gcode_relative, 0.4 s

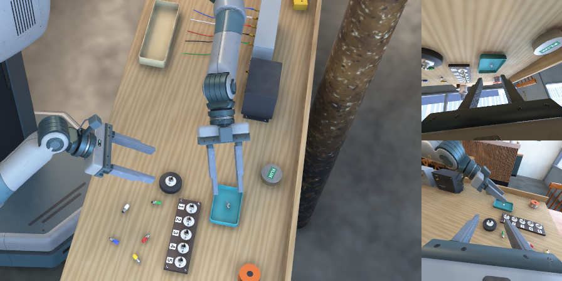R 582 58 103, 59 63 -50, 73 -68 0, 74. L 754 173 66, 66 -48 -57, 59 81 0, 53. Camera 1249 -571 1632, -33 44 -84, 71 70 8

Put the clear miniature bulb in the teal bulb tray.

T2 G91 G1 X-12.6 Y8.6 Z29.3 A0.0 B0.0 C0.0 S58.4
